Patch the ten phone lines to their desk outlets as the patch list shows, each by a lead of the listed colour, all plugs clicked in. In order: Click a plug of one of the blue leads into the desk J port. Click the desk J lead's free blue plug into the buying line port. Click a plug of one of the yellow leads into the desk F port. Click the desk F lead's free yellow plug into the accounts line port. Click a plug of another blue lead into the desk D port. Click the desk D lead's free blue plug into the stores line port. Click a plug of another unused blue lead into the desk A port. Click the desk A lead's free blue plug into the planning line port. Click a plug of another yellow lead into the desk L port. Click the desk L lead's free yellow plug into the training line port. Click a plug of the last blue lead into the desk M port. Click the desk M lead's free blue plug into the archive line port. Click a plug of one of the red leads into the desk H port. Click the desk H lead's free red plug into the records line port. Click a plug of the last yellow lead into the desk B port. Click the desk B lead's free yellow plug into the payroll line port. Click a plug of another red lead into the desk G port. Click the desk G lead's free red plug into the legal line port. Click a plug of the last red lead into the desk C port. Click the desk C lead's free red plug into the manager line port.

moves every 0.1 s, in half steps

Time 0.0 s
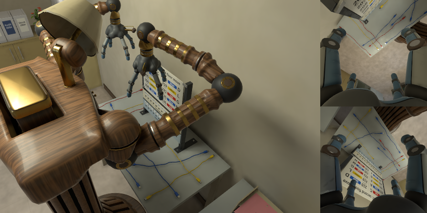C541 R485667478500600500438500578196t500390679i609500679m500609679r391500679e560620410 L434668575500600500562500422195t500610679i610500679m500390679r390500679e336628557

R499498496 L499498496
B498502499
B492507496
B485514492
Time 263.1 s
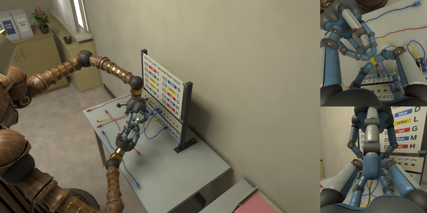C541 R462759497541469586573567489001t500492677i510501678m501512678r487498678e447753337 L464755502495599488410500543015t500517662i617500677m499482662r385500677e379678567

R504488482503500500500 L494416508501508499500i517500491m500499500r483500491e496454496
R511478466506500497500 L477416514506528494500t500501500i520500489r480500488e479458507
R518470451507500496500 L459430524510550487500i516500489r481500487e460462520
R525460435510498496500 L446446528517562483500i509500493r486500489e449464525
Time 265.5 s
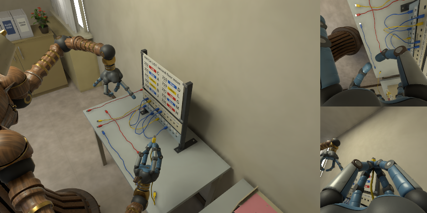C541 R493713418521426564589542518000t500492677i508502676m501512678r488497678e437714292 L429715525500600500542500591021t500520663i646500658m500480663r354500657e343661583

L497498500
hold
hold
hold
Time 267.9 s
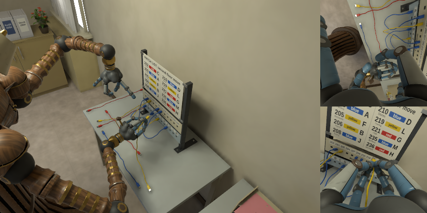C541 R476749500573488568566539436000t500492677i507502676m500512678r488496678e454749352 L429715525500600500542500591021t500520663i646500658m500480663r354500657e343661583

R562586469472524508500e501500507
R561584479476520507500e500504514
R559584492480516506500e499508521
R559582506487510504500e496512527
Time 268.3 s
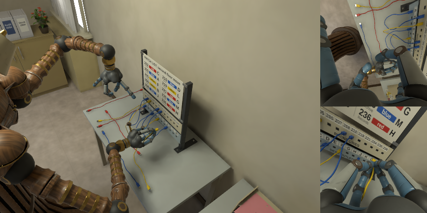C541 R492772494583506555552526419000t500492677i507502676m501512678r488496678e454750354 L429715525500600500542500591021t500520663i646500658m500480663r354500657e343661583

R555576516494504503500e494516528
R548566520e496514530
R541552518499500501500e496510530
R535538518e497506528
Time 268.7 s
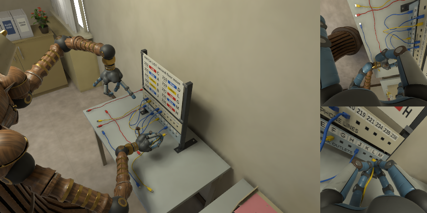C541 R504787498584508553550525417000t500492677i507502676m500512678r488496678e452753360 L429715525500600500542500591021t500520663i646500658m500480663r354500657e343661583

R528528517e499504527
R521520516e500504525
R517514514e500502523
R511506506t500509495i486498491m500482489r516504490
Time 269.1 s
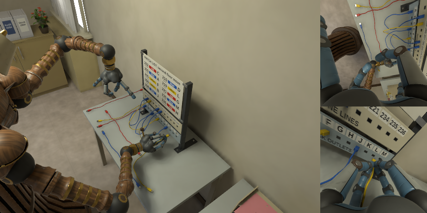C541 R510792501584508553550524417000t500492677i507502676m500512678r488496678e452754365 L429715525500600500542500591021t500520663i646500658m500480663r354500657e343661583

Rt500507496i489498493m500485491r513504492
hold
hold
R499498499
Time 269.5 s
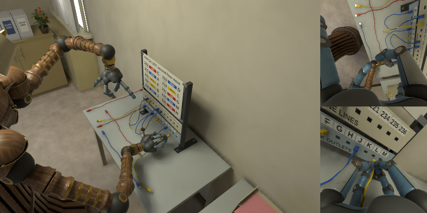C541 R510793502584508553550525417000t500492677i508502677m501512678r488496678e452754365 L429715525500600500542500591021t500520663i646500658m500480663r354500657e343661583

hold
hold
R500498500
R506498503
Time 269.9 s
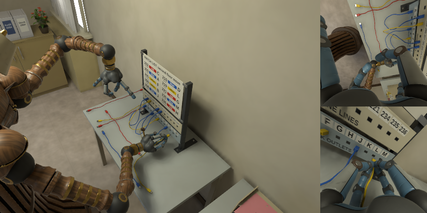C541 R510793502584508553550525417000t500492677i508502677m501512678r488496678e452754365 L429715525500600500542500591021t500520663i646500658m500480663r354500657e343661583

R511498508497502500500
R516498510
R516500510497502500500
R513498507
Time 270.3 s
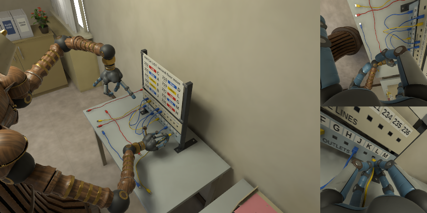C541 R514793504585509552549523416000t500492677i508502677m501512678r488496678e453753368 L429715525500600500542500591021t500520663i646500658m500480663r354500657e343661583

R508498506e507490513
R508498503
R508498506
R511498508
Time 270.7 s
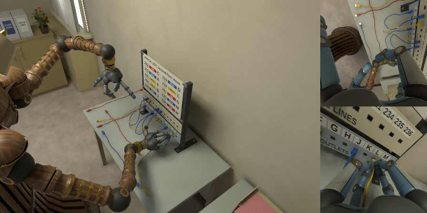C541 R516793506585510552549523416000t500492677i508502676m501512678r488496678e454752370 L429715525500600500542500591021t500520663i646500658m500480663r354500657e343661583

R514498508t500509495i486498492m499483490r516504491
R516498507t500510494i484498490m499481488r518504489
R517498508t500511493i482498488m499479486r520504487
R516498507
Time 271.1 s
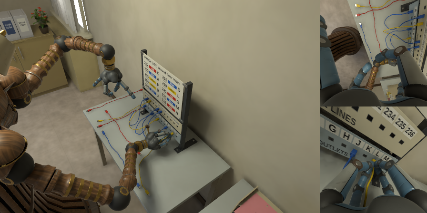C541 R517793507585510552549523416000t500493677i507502676m501512678r488497678e454752372 L428715525500600500542500591021t500520663i646500658m500480663r354500657e343661583

Rt500511493
R506498500
R501498496
hold
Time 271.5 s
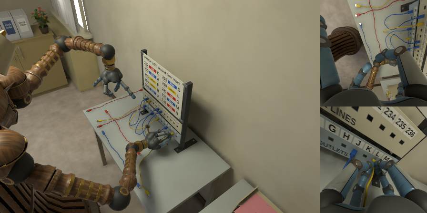C541 R517793507585510552549523416000t500493677i507502676m501512678r488497678e454752372 L429715525500600500542500591021t500520663i646500658m500480663r354500657e343661583

hold
hold
R500498497
R497498497
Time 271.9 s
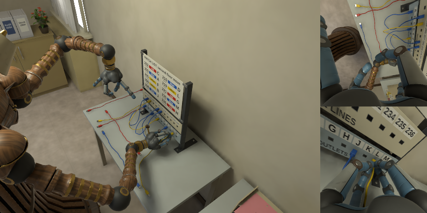C541 R517793507585510552549523416000t500493677i507502676m501512678r488497678e454752371 L429715525500600500542500591021t500520663i646500658m500480663r354500657e343661583

Rt500509495i485498491m499482489r517503490
Rt500507496i489498493m499485491r513503492
Rt500501498i495498496m499491494r507503495
Rt500491500i507498500m499503498r496504499
Rt500485502i515499502m499511500r489504501
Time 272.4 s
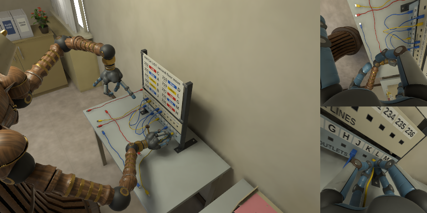C541 R517793507585510552549523416004t500490676i509501676m501513678r487496677e453752371 L429715525500600500542500591021t500520663i646500658m500480663r354500657e343661583

Rt500485502i516499503m499512501r488504501
R499498496t500492502r491501502
Ri504500501m500504501r496500501
Rr499500501
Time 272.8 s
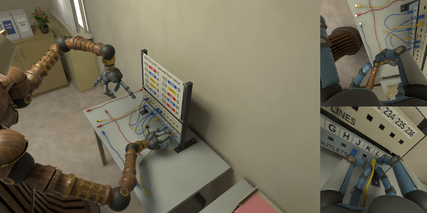C541 R517793507585510552549523416029t500476679i523500679m500524678r476500678e453753371 L429715525500600500542500591021t500520663i646500658m500480663r354500657e343661583

hold
hold
Rm500499500
hold
R499496496
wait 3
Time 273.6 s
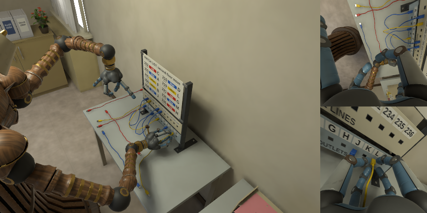C541 R517793507585510552549523416028t500476679i524500679m500523678r476500679e453752371 L429715525500600500542500591021t500520663i646500658m500480663r354500657e343661583

R487498490t500496499i505500500m500505500r496500499e501496496
R475498480501500501500e499500484
R459496473510498504500t500497500r497500500e489516472
R448492470521498510500e480530463
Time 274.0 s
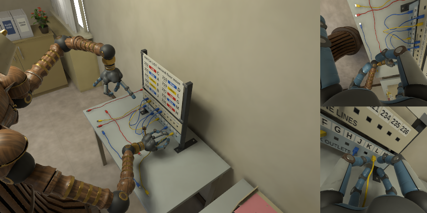C541 R510792503584509553549529418037t500472679i528500679m500528678r472500679e452754367 L429715525500600499542500591021t500520663i646500658m500480663r354500657e343661583

R446468477537498517500e472536460
R449442483551498523500e466540460
R456418484549498521500e472530460
R460402480542498517500e480518463
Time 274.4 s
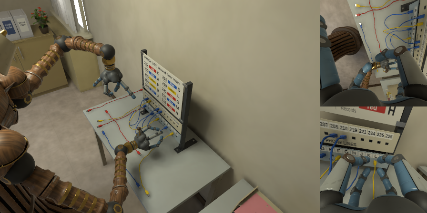C541 R500778499582503557543561434037t500472679i528500679m500528678r472500679e446761357 L429715525500600499542500591021t500520663i646500658m500480663r354500657e343661583

R453398467531498511500e487506459
R442402450518498507500e492498452 L499500496
R441406435510498501500e496490442 L503502489500502500500
R448412419504498496500t500497500i503500500m500503500r497500500e497480429 L508508480500504500500
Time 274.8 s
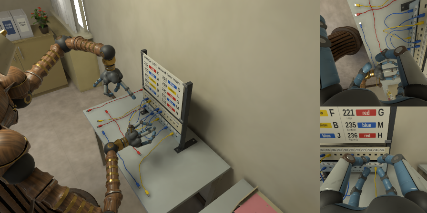C541 R487757488581500558541571443037t500472679i529500679m500528678r472500679e444761345 L429716524500600499543501590021t500520663i646500658m500480663r354500657e344661583

R480430401506496492500t500493500i506500500m500506500r493500500e492468401 L517518463500506500500
R516448385510494490500t500494500e479456374 L525528446500506500500
R542464378511492489500e465452363 L540540426501510501500
R557472378510492487500e452452364 L548548412500512500500
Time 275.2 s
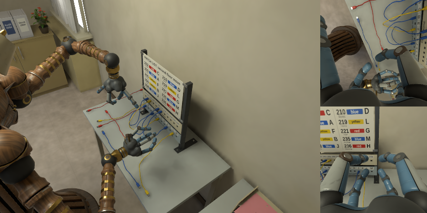C541 R491747463578491562548571449049t500465679i534500679m500534678r465500679e438752319 L436723511499600499549501587021t500520663i646500658m500480663r354500657e355663579

R561476380511490486500i501500500e438460376 L551556401500514500500
R559478381513490487500e425470388 L552558400501514499500
R558478383511490489500e415486407 L551558398500514497500
R557476384510490487500e410502426 L551556401500514497500
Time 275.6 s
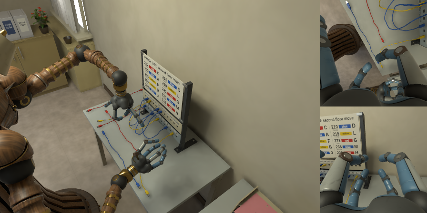C541 R504741437572478566558571460050t500465679i535500679m500534679r465500679e422745295 L448737488499600500558501581021t500520663i646500658m500480663r354500657e376669568

R551478395510490487500e419512448 L547552411500514497500
R545482407508492489500e442506465 L541546419499512499500
R544484414508494492500e473478467 L540544426497510497500
R545482412508494492500e504438465 L541544425499512496500
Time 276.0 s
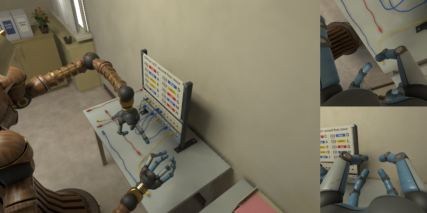C541 R513738418567470568565568467050t500465679i535500679m500534679r465500679e408744285 L456746472498600500564501577021t500520663i646500658m500480663r354500657e392675554

R544480411510492490500e524412465 L542548421500512497500
R542478412510492490500e530412473 L545550412500512497500
R541478417510492490500e528424483 L551556404500514497500
R530484436507494493500 L552558400499514499500
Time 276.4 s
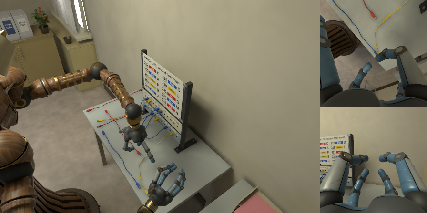C541 R523733396560460570572565476050t500465679i535500679m500534679r465500679e412725277 L469760449498600500573501568021t500520663i646500658m500480663r354500657e406682536

R518488462504496496500 L552558400499514499500e554544401
R507492484503500497500 L551558401499514496500e551540393
L552560402499514496500e542538390
L548564409499514496500e534540393
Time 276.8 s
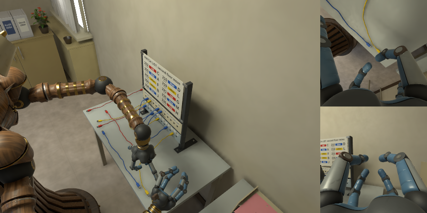C541 R525733393558458570573565477050t500465679i535500679m500534679r465500679e413722277 L480773427498600500580502560021t500520663i646500658m500480663r354500657e417691512

L542566421499512496500
L533570442499508496500
L520572463499506496500
L510572482e501542465
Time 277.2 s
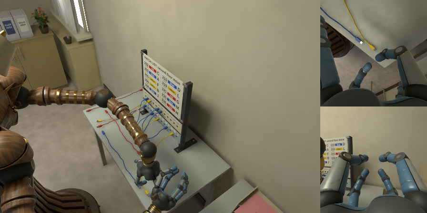C541 R525733393559458569573565477050t500465679i535500679m500534679r465500679e413722277 L487789415498600500584501555021t500520663i646500658m500480663r354500657e420701494

L501574493e499540476
L499574499500500497500e497542477
R497496500 L499572501e494544480
L499560501e494534483
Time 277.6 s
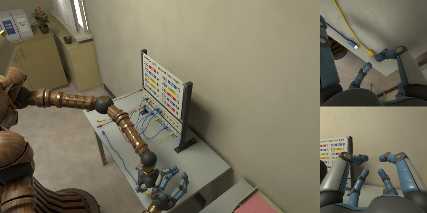C541 R525732393559458569573565477050t500465679i535500679m500534679r465500679e413722277 L487806414499600500584501555021t500520663i646500658m500480663r354500657e420709490

L499542501
L499518501
hold
L496498501
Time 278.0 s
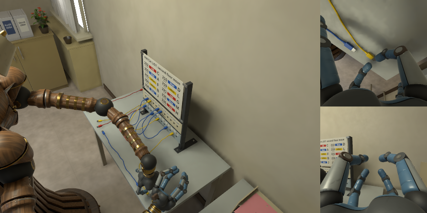C541 R525732393559458569573565477050t500465679i535500679m500534679r465500679e413722277 L487810414499600500584500555021t500520663i646500658m500480663r354500657e419712489

hold
hold
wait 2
R496498504
hold
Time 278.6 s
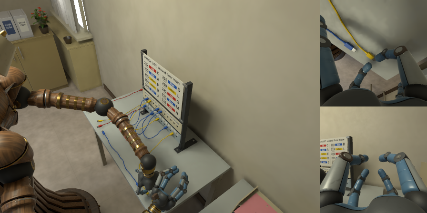C541 R525732393559458569573565477050t500465679i535500679m500534679r465500679e413722277 L487810414500600500584500555021t500520663i646500658m500480663r354500657e419712489

hold
hold
L494510500
L489522497
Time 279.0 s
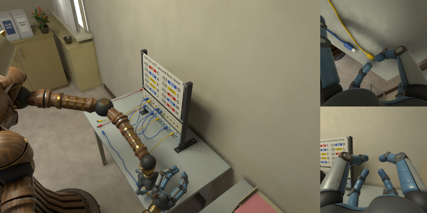C541 R525732393559458569573565477050t500465679i535500679m500534679r465500679e413722277 L486812414499600500584500555021t500520663i646500658m500480663r354500657e419713489

L486526497
L487526499
L492522500
L494518500
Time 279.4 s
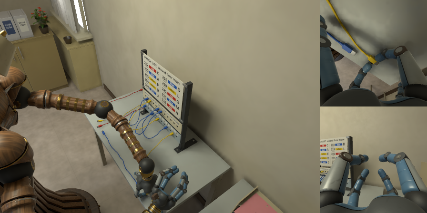C541 R525732393559458569573565477050t500465679i535500679m500534679r465500679e413722277 L485818413499600500584500555021t500520663i646500658m500480663r354500657e418717488

L497514500499500499500
L497512500t500498500m500503500
Lt500495500m500505500
hold
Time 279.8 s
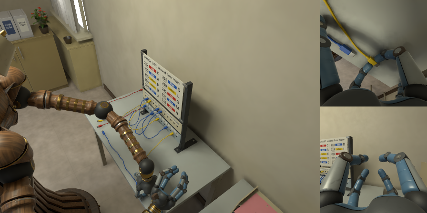C541 R525732393559458569573565477050t500465679i535500679m500534679r465500679e413722277 L485820413500600500584500555014t500516662i646500658m500483662r354500657e418718488

Lt500496501m500504501
Lt500500499m500502499
Lt500496497i495500504m500507495r505500505
L497504503t500493494i492500506m500512490r508500506
Lt500492494i492500506m500513490r508500506
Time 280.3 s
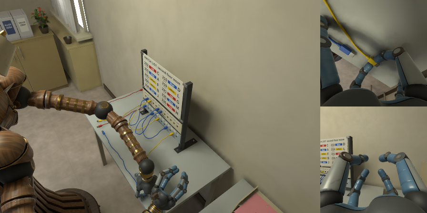C541 R525733393559458569573565477050t500465679i535500679m500534679r465500679e414722277 L485820413500600500584500555010t500515661i641500661m500485661r358500661e418718488

Li492500506m500512492r508500506
Li492500506r508500506
L497498500
L497490500i492500506r508500506
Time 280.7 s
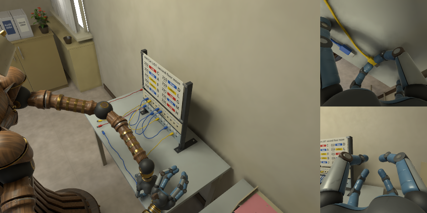C541 R525732393559458569573565477050t500465679i535500679m500534679r465500679e413722277 L485819413500600500584500555009t500514661i637500664m500485661r363500665e418718488

L496482501
L496468507i492500505r508500505e504480507
L496452516i492500505r508500505e506470517
L496430527i492500505r508500505e504462530
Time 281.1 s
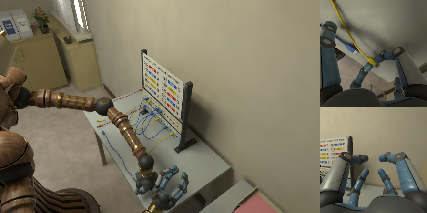C541 R525733393559458569573565477050t500465679i535500679m500534679r465500679e413722277 L484812415500600500584500555009t500514661i627500671m500485661r373500672e419714492

L494412537500498500500i492500505r509500505e503458540
L493404547497494503500i491500504e500458548
L493404555496486507500e494458554
L496410569492470511500i495500502r504500502e489466562
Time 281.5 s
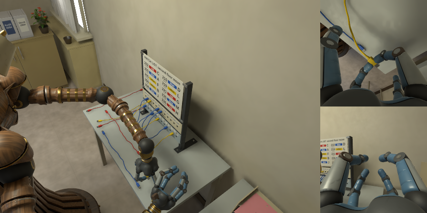C541 R525732393559458569573565477050t500465679i535500679m500534679r465500679e413722277 L484791426498600497579503562009t500514661i617500676m500485661r381500676e418704505

L493422581489454517500e484480564
L493438586490442521500e482490558
R494498503 L493454583492438523500e480492554
R489502508497500503500 L493462581496436524500e482496544
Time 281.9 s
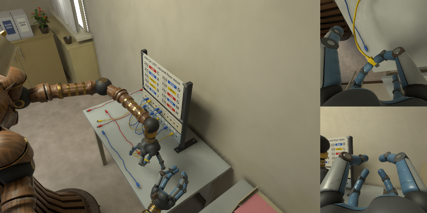C541 R524733394559459570573565477050t500465679i535500679m500534679r465500679e413722277 L483779444488598487543517589009t500514661i616500677m500485661r383500677e414699521

R477502517492498508500 L494460582499436524500e484490538
R459508535486498517500 L492460582506436520500
R443516551482498524500e477490486 L489462579511438514500
R441514554482496524500e479496490 L490466564514450506500
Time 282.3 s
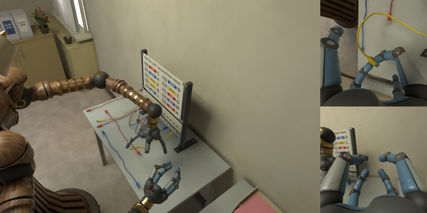C541 R517736401562472573565571472050t500465679i535500679m500534679r465500679e409721274 L482771459483597484500516599009t500514661i616500677m500485661r383500677e409695532

R443514548484496521500e479514496 L494474551516462501500
R449518545487496518500e480530500 L494480542516466499500
R449516548486496517500e499506501 L494478542516466496500
R443514554487494516500e534456503 L493476547518464493500
